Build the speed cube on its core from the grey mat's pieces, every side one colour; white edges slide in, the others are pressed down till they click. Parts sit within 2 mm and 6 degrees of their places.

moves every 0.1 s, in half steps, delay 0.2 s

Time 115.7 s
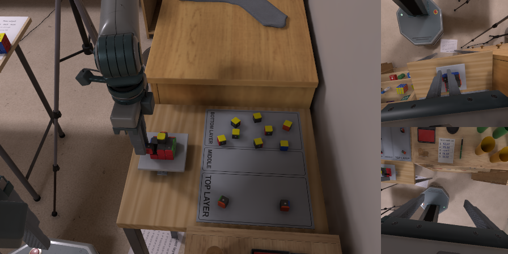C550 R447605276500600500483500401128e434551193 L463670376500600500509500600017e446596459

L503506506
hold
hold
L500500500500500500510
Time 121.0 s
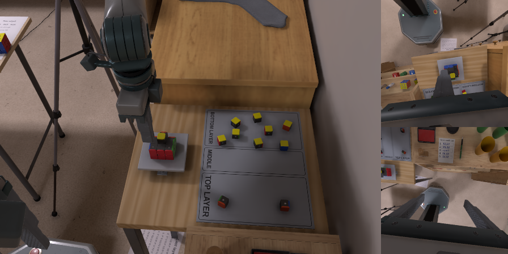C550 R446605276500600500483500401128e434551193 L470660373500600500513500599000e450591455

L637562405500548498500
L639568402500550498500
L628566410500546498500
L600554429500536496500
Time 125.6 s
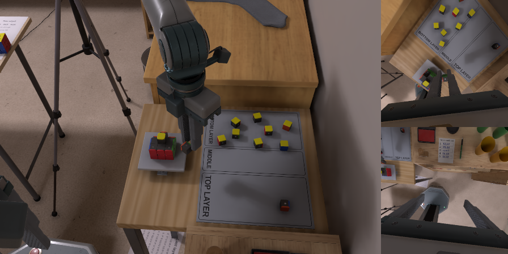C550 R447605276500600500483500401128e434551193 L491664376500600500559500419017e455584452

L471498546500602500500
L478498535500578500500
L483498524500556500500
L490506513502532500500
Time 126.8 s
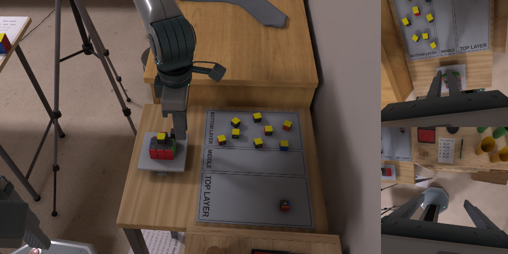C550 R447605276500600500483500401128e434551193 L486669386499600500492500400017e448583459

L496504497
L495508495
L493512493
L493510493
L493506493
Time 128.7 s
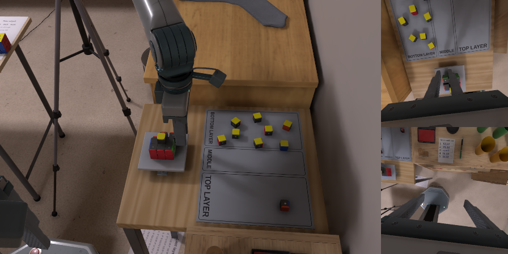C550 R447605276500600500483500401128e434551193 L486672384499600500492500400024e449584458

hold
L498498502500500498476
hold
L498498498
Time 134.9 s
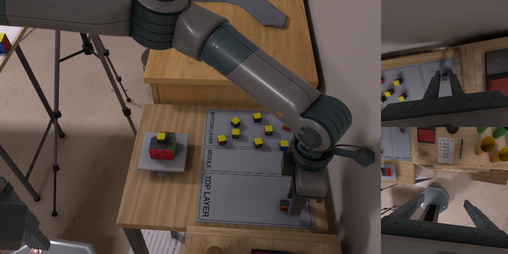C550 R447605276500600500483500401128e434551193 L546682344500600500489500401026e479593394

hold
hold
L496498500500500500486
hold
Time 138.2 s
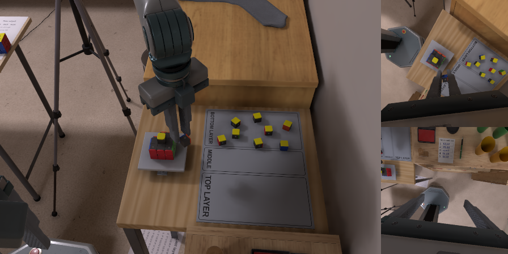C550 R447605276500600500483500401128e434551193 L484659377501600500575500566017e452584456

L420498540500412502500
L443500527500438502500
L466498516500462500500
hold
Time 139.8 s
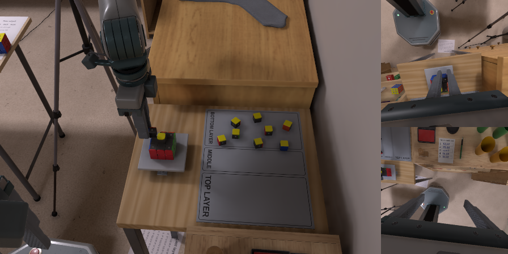C550 R447605276500600500483500401128e434551193 L464669387500600499509500600017e437589467

L500504498
L500510496
L501512492
L501510492
L503506492
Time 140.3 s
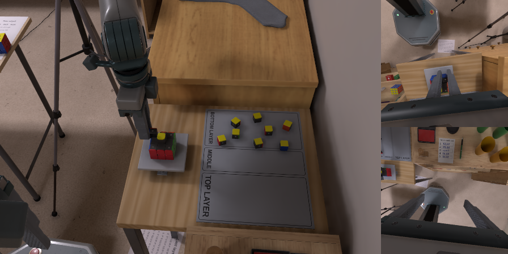C550 R447605276500600500483500401128e434551193 L464670387500600500509500600017e437589467

hold
hold
L500500498500500500510
L500500498500500500507
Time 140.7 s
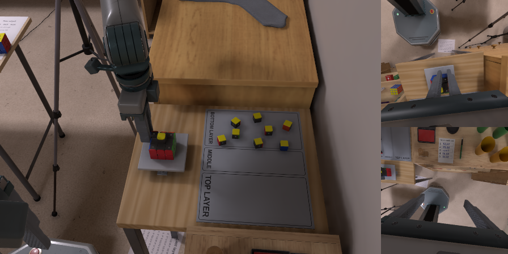C550 R447605276500600500483500401128e434551193 L465672386500600500509500600017e438590466

hold
hold
hold
hold
L490498499
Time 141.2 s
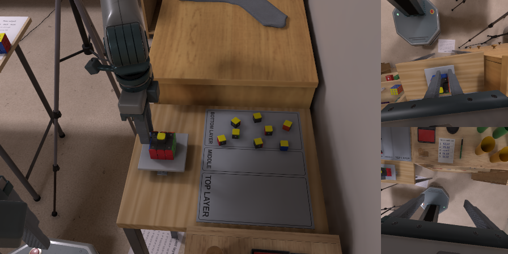C550 R447605276500600500483500401128e434551193 L465672386500600500509500600024e439590466

L484496500
L482496502
hold
L492498503
L496498502
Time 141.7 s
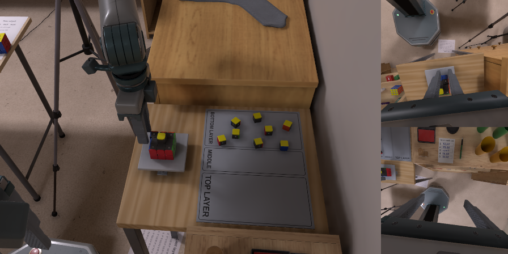C550 R447605276500600500483500401128e434551193 L463672386500600500509500600024e438590467

L496498502500500500476
hold
L498498500
hold
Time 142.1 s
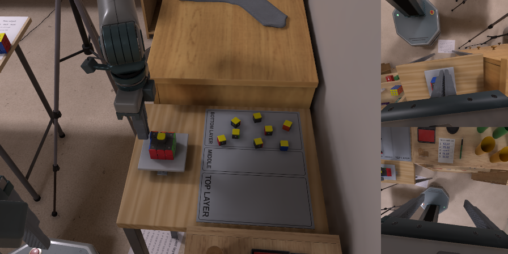C550 R447605276500600500483500401128e434551193 L463672387500600500509500600000e437590467

hold
L502498498
L506498497e511492493
L508498497e511494493
L508498499
L506498499
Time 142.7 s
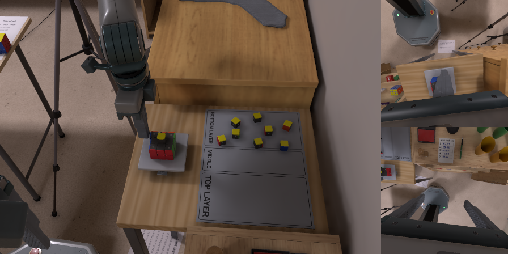C550 R447605276500600500483500401128e434551193 L463672387500600499509501600000e438590467

L504498500
L502498498
L500496498
L496490498
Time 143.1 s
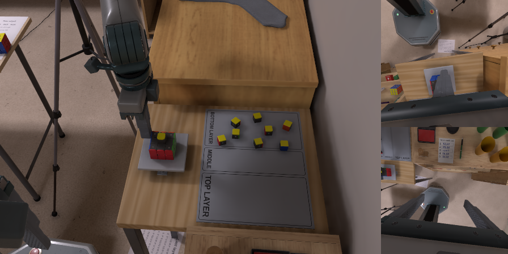C550 R447605276500600500483500401128e434551193 L465672387500600499509501600000e438589467

L494482499
L494478501
L498478500
L508484501
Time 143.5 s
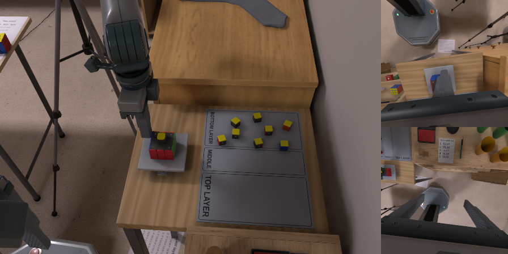C550 R447605276500600500483500401128e434551193 L465671387500600499509501600000e438589467

L518492500
L520498500
L516504498
L508508499
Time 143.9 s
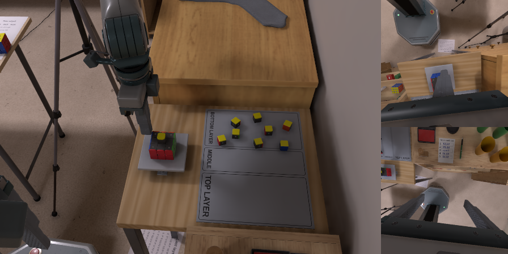C550 R447605276500600500483500401128e434551193 L466668387500600499509501600000e439588466

L502510500
L498510498
L498510498
L498512498
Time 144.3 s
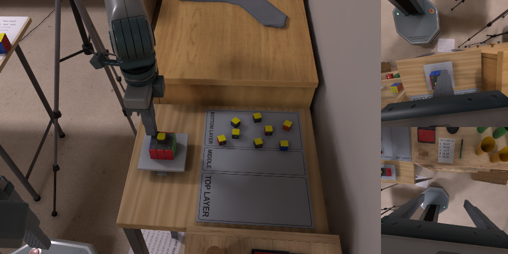C550 R447605276500600500483500401128e434551193 L468669387500600500509500600000e439588466

hold
hold
L498490498
L498468498
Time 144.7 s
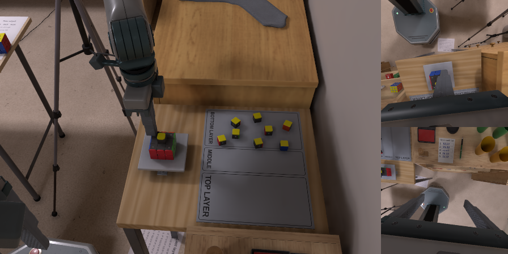C550 R446605276500600500484500401128e434551193 L468669387501600500509500600000e439588466

L498444498
L500426500
L508440503500508500500
L525464509502516500500
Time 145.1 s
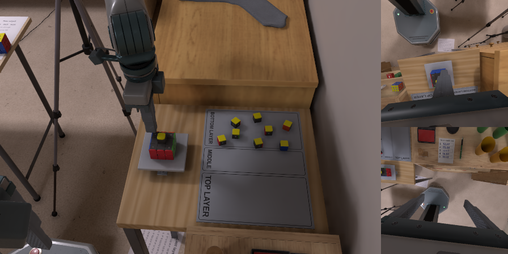C550 R447605276500600500483500401128e434551193 L468665387500600499509501600000e439587466

L557492519502534500500
L590514531500552500526e515494488
L624528541500570500500e522496483
L645536549500582500500
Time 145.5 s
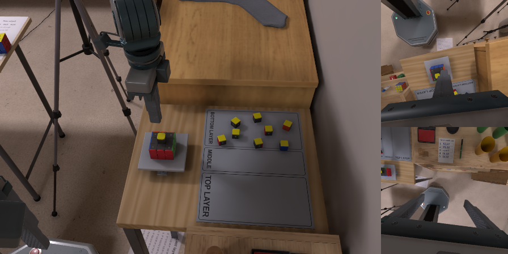C550 R447605276500600500483500401128e434551193 L475660389500600500523500597000e440584466

L658540553500590498500
L664542555500592498500
L664544557500594498500
L664544555500594496500
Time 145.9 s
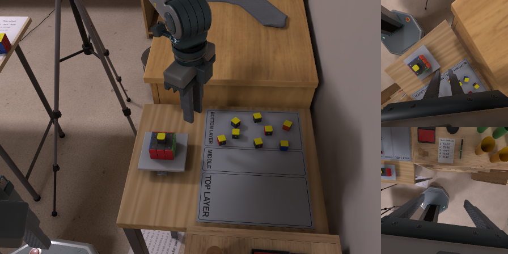C550 R447605276500600500483500401128e434551193 L499666397499600499564501577026e445585462

L653542552502588496500
L637540546502578496500
L605532536502560496500
L572522526502544498500
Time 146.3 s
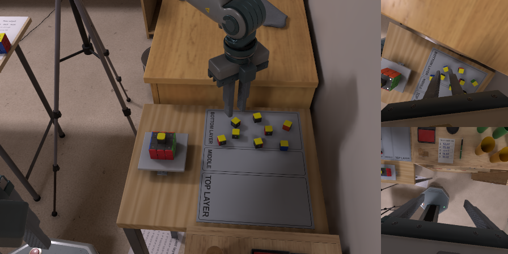C550 R447605276500600500483500401128e434551193 L521673405499600499590502543026e452587455

L540512515
hold
L506500501
L500498498500502498500
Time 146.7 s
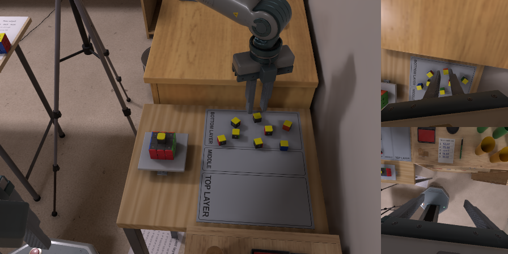C550 R447605276500600500483500401128e434551193 L533677410499600500598501521026e459589446

hold
hold
L498508498
L498518498
L498526498
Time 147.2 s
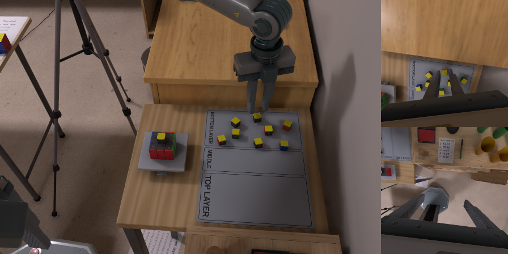C550 R447605276500600500483500401128e434551193 L534677409500600500598500520026e459590446

L498528498
L498526500
L498520500
L498512500
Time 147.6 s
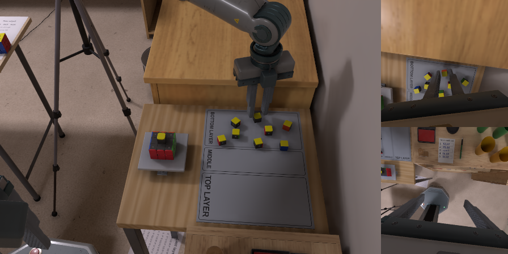C550 R447605276500600500483500401128e434551193 L534681409500600500598501520026e459592445

L498506498
hold
hold
hold
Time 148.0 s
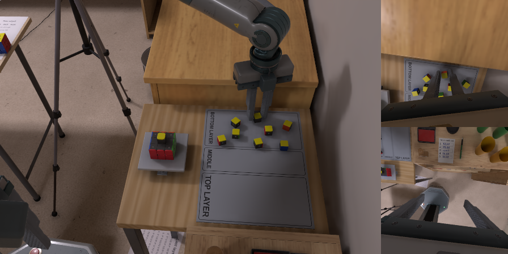C550 R447605276500600500483500401128e434551193 L534683409500600500598500520026e459593445

L498496498500500500474
hold
hold
hold
hold
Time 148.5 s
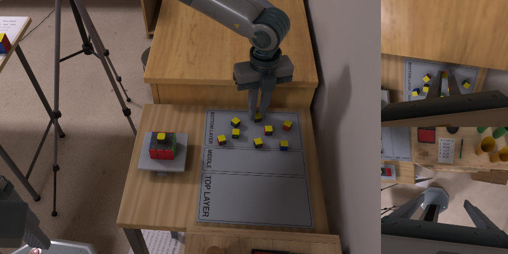C550 R447605276500600500483500401128e434551193 L534683409500600500598501520017e459593445

hold
L485484496e500486504
L471464489502504500500e492476517
L443432479500508498500
L414408470500512500500
L384402460500516500500
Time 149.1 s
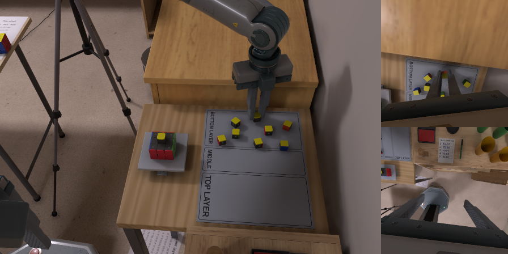C550 R447605276500600500483500401128e434551193 L532681408500600500598500519017e457590448

L365410452500518502500
L353438447500520502500
L348464444500520502500
L346486444498522504500
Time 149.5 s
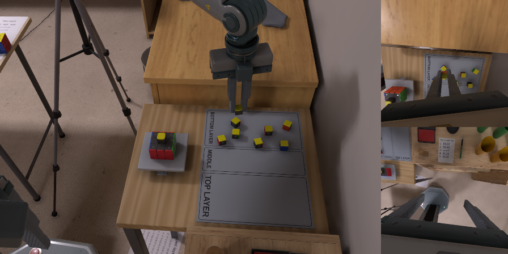C550 R447605276500600500483500401128e434551193 L518668403501600500599499512017e451584456

L346494444498522504500
L357498447498520504500e478502519
L371498453500518502500e486498514
L399498464500514502500
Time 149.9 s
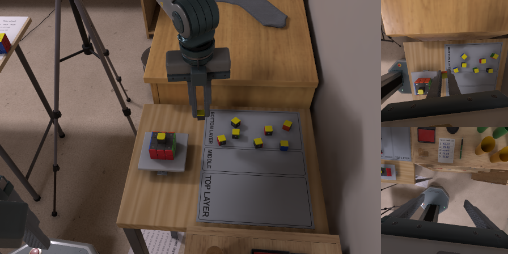C550 R447605276500600500483500401128e434551193 L494664395501600500600499501017e444583463

L428498474
L458498485
hold
hold
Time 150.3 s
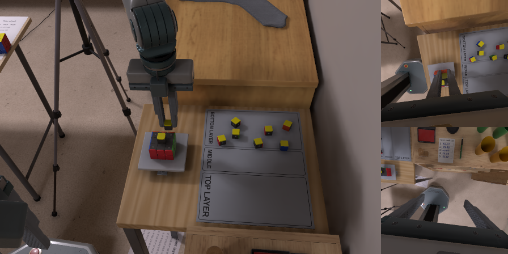C550 R447605276500600500483500401128e434551193 L477664389500600500600500492017e442583465

hold
hold
L498504496
L497508492
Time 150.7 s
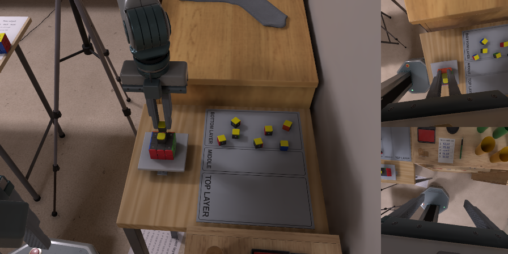C550 R447605276500600500483500401128e434551193 L475664388500600500600500492017e442583465

L497510492
L497510492
L497508494
L497508494
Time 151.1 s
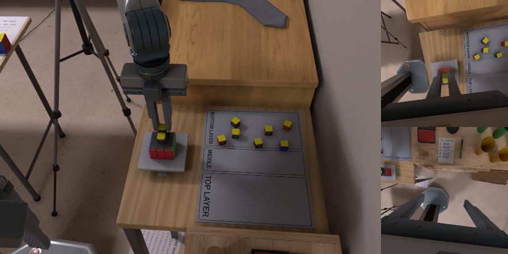C550 R447605276500600500483500401128e434551193 L475665387500600500600500492017e443584464

L498508496
L498510498
L500510498
L500510498
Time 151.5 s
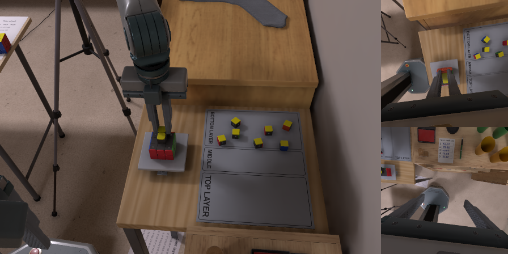C550 R447605276500600500483500401128e434551193 L475667386500600500600500492017e443585464

hold
L498510498
hold
hold
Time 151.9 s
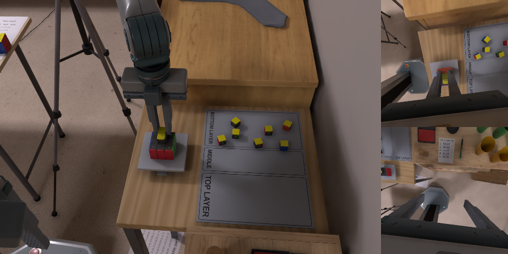C550 R446605276500600500484500401128e434551193 L475667386500600500600500492017e443585463

L498504498
L498498498500502500510
L498496498500502500509
hold
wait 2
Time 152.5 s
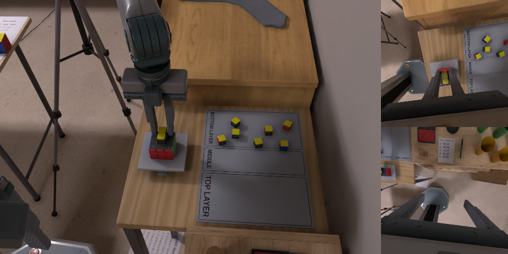C550 R447605276500600500483500401128e434551193 L475668386499600500600501491027e443585463

L498492500
L498488500
L500478500
L500468498
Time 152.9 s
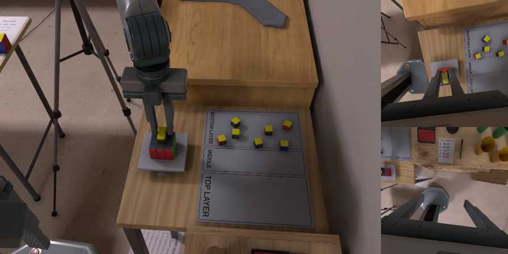C550 R447605276500600500483500401128e434551193 L475667386500600500600500491026e443585464

L512462499
L528460497
L564466496500498500500
L600476494
